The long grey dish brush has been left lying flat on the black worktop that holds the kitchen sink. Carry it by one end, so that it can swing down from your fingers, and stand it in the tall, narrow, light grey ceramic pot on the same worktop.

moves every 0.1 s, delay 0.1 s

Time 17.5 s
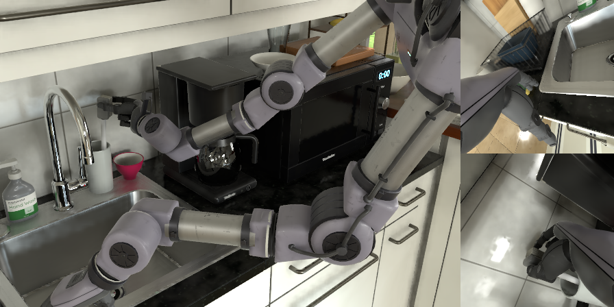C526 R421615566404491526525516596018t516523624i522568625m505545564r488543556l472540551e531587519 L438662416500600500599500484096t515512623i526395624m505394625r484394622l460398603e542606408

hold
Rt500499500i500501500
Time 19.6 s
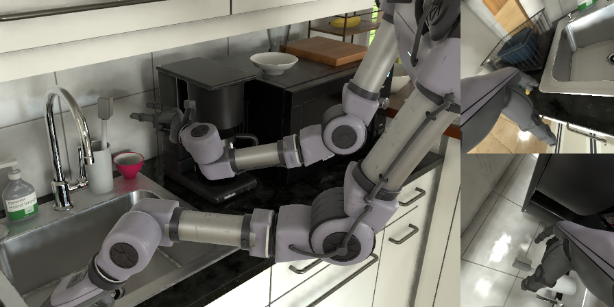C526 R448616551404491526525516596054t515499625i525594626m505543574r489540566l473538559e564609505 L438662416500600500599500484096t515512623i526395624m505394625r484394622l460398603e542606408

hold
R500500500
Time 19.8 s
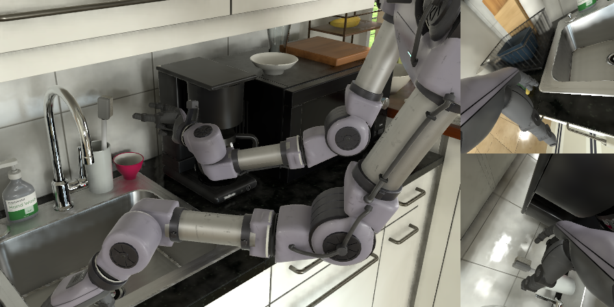C526 R448616551404491526525516596054t515499625i525594626m505543574r489540566l473538559e565609505 L438662416500600500599500484096t515512623i526395624m505394625r484394622l460398603e542606408

hold
hold
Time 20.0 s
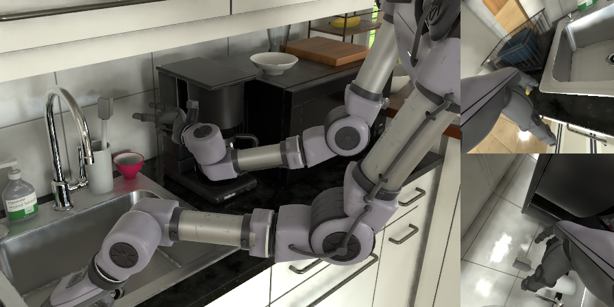C526 R448616551404491526525516596054t515499625i525594626m505543574r489540566l473538559e565609505 L438662416500600500599500484096t515512623i526395624m505394625r484394622l460398603e542606408

hold
hold
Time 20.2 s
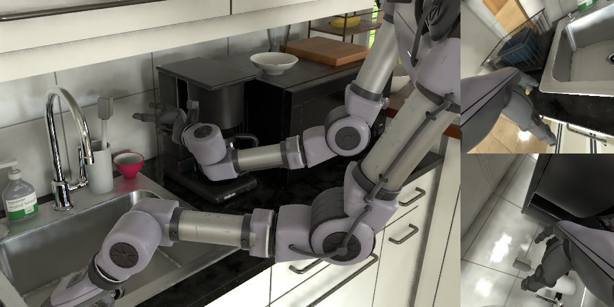C526 R448616551404491526525516596054t515499625i525594626m505543574r489540566l473538559e565609505 L438662416500600500599500484096t515512623i526395624m505394625r484394622l460398603e542606408

hold
hold
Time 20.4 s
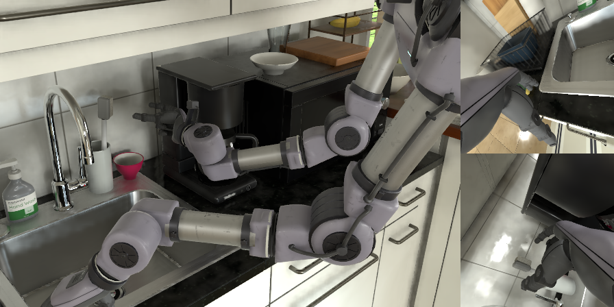C526 R448616551404491526525516596054t515499625i525594626m505543574r489540566l473538559e565609505 L438662416500600500599500484096t515512623i526395624m505394625r484394622l460398603e542606408

hold
hold
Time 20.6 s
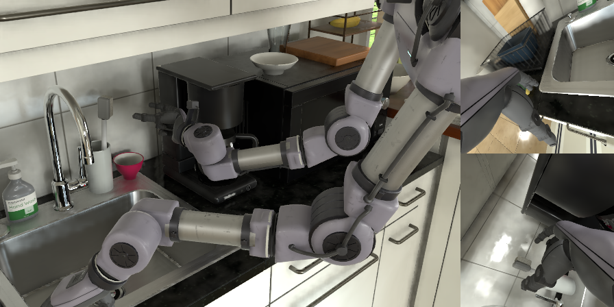C526 R448616551404491526525516596054t515499625i525594626m505543574r489540566l473538559e565609505 L438662416500600500599500484096t515512623i526395624m505394625r484394622l460398603e542606408

done
